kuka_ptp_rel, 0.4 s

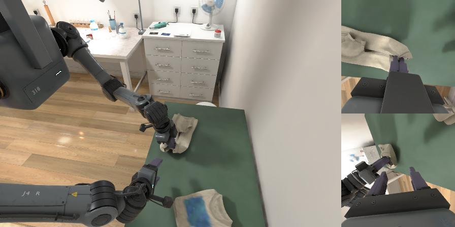R joints 97 50 -126 82 -11 44 -25, 587 -202 112, 11 81 -57, -8 -57 -82, 61. L joints 44 -15 -31 64 -10 -99 35, 619 -53 79, 27 9 -96, -13 -98 -13, 5. Torso joints 426. Base. Camera 708 -520 715, -14 71 -69, 98 19 -1

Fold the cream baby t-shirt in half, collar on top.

L: PTP_REL {A1 -1.60, A2 0.92, A3 1.50, A4 4.09, A5 -0.42, A6 -0.54, A7 -0.69}
L: GRIP(2.2)
